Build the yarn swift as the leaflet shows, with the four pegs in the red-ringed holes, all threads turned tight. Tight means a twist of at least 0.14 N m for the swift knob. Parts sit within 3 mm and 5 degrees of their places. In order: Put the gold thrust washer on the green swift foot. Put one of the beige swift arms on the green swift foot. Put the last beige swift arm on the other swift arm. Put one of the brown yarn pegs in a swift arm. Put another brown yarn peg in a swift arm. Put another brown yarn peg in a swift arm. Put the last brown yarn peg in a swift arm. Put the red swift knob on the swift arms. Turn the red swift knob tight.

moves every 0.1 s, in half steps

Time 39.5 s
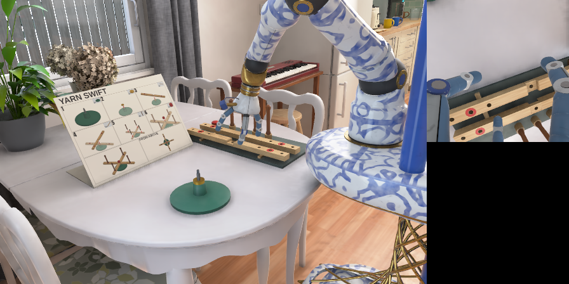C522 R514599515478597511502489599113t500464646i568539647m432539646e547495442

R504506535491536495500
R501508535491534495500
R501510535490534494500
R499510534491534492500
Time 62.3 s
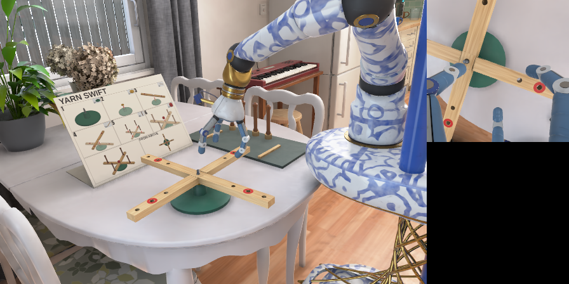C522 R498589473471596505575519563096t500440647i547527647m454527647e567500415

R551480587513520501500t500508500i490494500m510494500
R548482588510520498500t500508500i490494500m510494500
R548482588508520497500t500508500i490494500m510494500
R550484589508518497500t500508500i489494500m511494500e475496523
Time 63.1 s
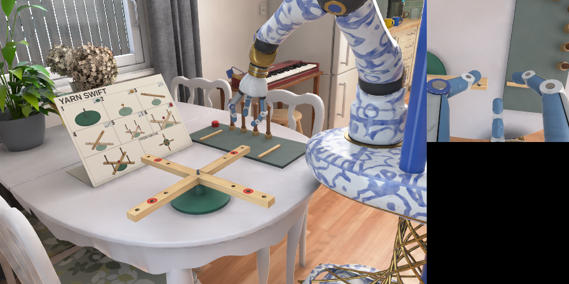C522 R520582513475594522590514541051t500464647i528516647m472516647e559494427

R549490586504520501500t500508497i486492495m513493495
R550492589502518501500t500501500i499500500m501500500e466486563
R550494589502518501500t500508499i494496498m506497498e466490569
R548496588502518501500t500501501i507504502m493504502e472488574
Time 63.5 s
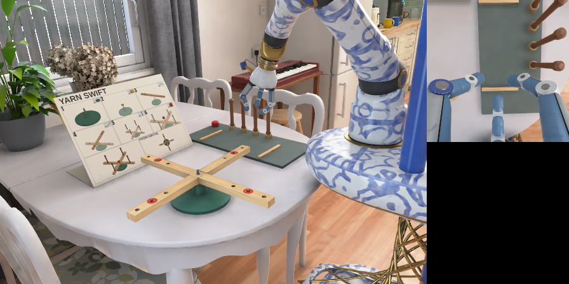C522 R531580533478594526595515528038t500469646i521512645m479513645e552491441

R549500586502516504500t500500501e475488579
R548504585502516504500e477490584
R545508579500516503500e483494583
R534510562500512503500e489500567
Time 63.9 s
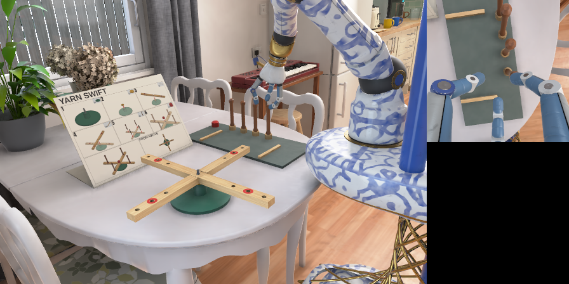C522 R541581551479594528597517516045t500469647i526515646m474515646e547488460

R522510541500508503500
R511506521
R505502507500502500500
hold
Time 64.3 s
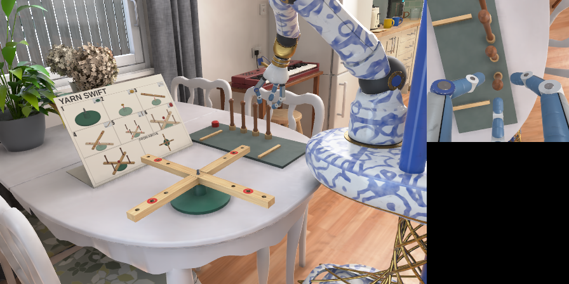C522 R545583557479593529597518513046t500469647i526515646m474516646e546489467

hold
R498512499t500503500i498499500m502499500
R498526499502500501500t500509500i493496500m506496500
R498534499t500512500i490494500m510494500
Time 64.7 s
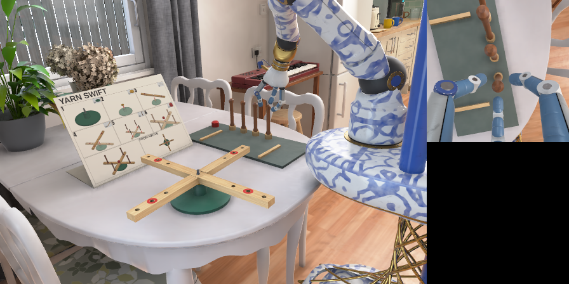C522 R544586557479593529597518513041t500472647i525514646m475514646e545489468

R500536500t500512500i490494500m510494500
R500534500t500511500i490494500m510494500
R500528500t500505500i496498500m504498500
R501514498t500504500i496498500m504498500
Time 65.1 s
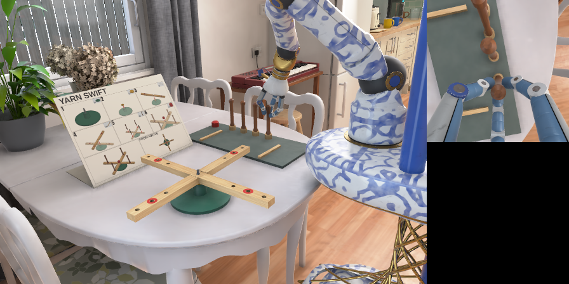C522 R544594557479593529597518513015t500486647i514508647m486508647e543492471

Rt500503499i497498499m503498499
Rt500511495i487493493m512493493
Rt500517490i479488486m520488486
Rm520488486
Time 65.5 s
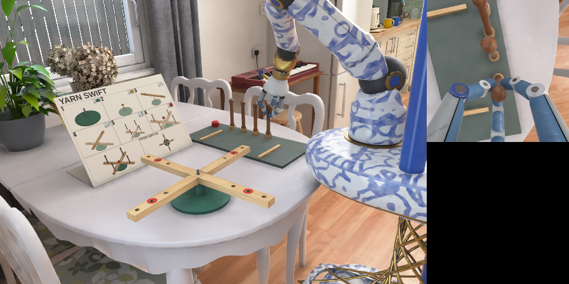C522 R544594557478593529597519513009t500489646i511507646m489507645e543492471

Rt500514492i482489488m518490489
Rt500515492i481489487m519489488
R499498502t500515491i480488486
R499488502
R500474500
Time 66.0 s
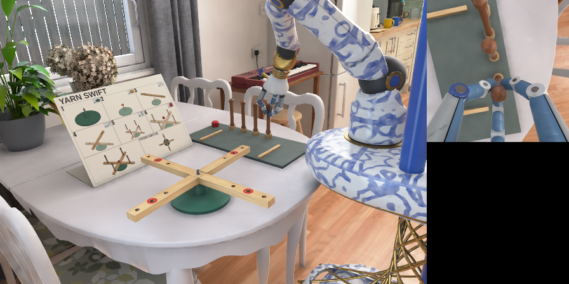C522 R544592557479593529597519513009t500489646i511507645m489507645e543491471

R500464500
R497458497501500498500m520489487
R483458477500494497500t500516491m521489486
R469460454498486496500i480487486
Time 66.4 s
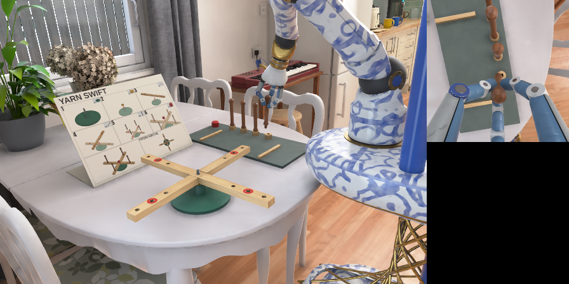C522 R542583553479593529597517516009t500489645i511507645m488506645e547488464

R453468435498482496500
R443474420498478496500e518504420
R439478415497476495500e519508421
R438482416495476496500e524508428
